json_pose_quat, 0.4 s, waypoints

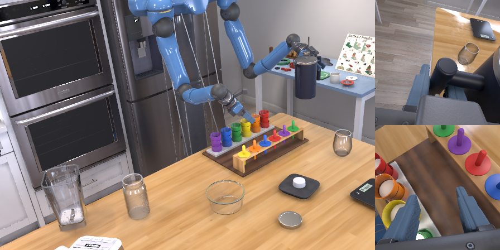R 578 -34 164, 21 63 -75, 95 -31 1, 54. L 598 409 320, 88 4 -47, 7 -100 5, 24. Base. Camera 2048 -1092 1049, -81 39 -44, 48 87 -11
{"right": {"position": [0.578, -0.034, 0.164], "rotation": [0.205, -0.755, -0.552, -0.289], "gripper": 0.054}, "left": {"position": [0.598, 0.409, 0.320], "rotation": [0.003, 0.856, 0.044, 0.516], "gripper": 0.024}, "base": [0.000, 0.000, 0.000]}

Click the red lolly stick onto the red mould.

{"right": {"position": [0.668, 0.009, 0.159], "rotation": [0.180, -0.798, -0.482, -0.313], "gripper": 0.040}, "left": {"position": [0.597, 0.408, 0.322], "rotation": [0.014, 0.854, 0.050, 0.517], "gripper": 0.000}}
